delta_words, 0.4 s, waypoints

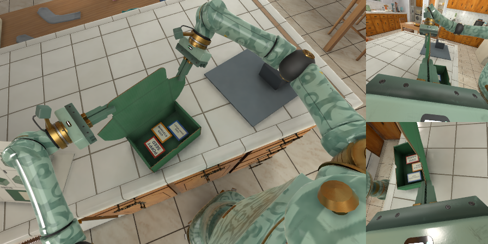R -37 531 423, -49 77 -42, -63 2 78, 2. L -230 454 259, 74 20 64, 64 9 -76, 2. Base. Camera 1648, -5 91 42, 100 5 0

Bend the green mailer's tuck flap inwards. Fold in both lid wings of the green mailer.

R up 1 tipaway 0 close 2 L right 16 down 14 near 22 tipaway 33 tipleft 26 close 2 B500500500
